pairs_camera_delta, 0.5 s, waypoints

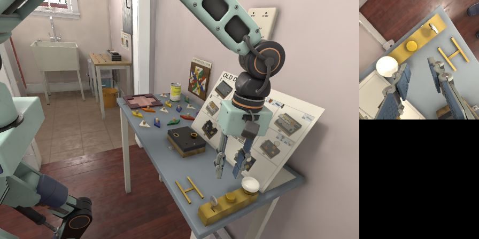R 127 131 478, -9 88 46, -99 -4 -11, 37. Base. Camera 429, 9 -88 -46

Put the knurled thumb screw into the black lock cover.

position x=+7 y=+17 z=-24 rotation rx=-0.2 ry=-1.2 rz=-0.8
